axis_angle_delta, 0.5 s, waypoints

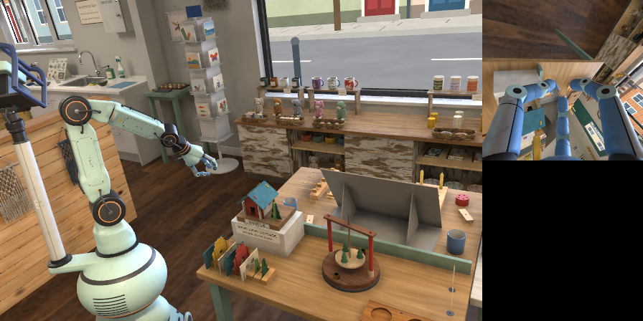R 212 -376 263, 31 -49 -82, 54 -62 57, 28, tips 0 -22 146, 19 11 147, -19 11 147. Base. Camera -1310 -581 987, 91 4 -42, -2 -99 -14

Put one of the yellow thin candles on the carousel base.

position: 0.1 -0.1 -0.1; rotation: 0.16 0.95 -0.26 0.1; gripper: 2.8; thumb: 0.0 0.0 0.1; index: 0.0 0.0 0.0; middle: 0.0 0.0 0.0
base: 13.7 -7.3 -7.9
